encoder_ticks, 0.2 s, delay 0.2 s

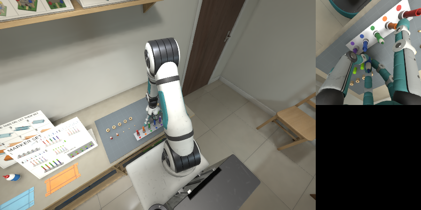R joints 15 37 125 1 18 -16, 453 -103 161, 0 1 -100, 100 0 0, 9, tips 0 -13 145, 95 -31 143, 7 10 146, -8 10 146, -89 -29 145. Torso joints 862. Base. Camera 4 145 1000, 50 -33 -80, -55 -84 0
2219,2472,3469,2063,2251,1864,9,0,-13,145,95,-31,143,7,10,146,-8,10,146,-89,-29,145,862,0,0,2048

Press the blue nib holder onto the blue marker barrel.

2227,2483,3480,2051,2230,1866,0,0,7,131,100,-33,140,-5,-6,132,3,-6,134,-89,-29,145,862,0,0,2048
